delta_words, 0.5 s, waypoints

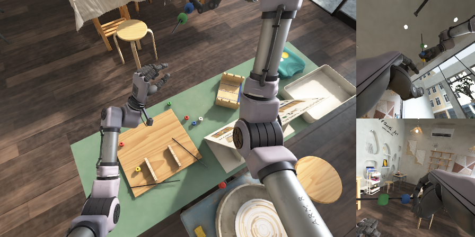R 34 273 461, -66 75 7, -46 -48 74, 0, tips 15 39 108, 21 51 109, 5 44 68, -12 41 59, -27 39 54. L -46 463 400, 76 -9 65, 16 98 -6, 23, tips 15 -20 124, 23 -73 126, 5 -44 74, -11 -40 66, -27 -38 59. Base. Head 0 65. Camera 806, 0 90 43, 100 0 0

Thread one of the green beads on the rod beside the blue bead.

R right 0 open 1t502506497i500497499m500500500r500500500l500499499 L right 0 tipaway 0 open 1t500500500i500500500m500500500r500500499l500500499 B508506512 E504501
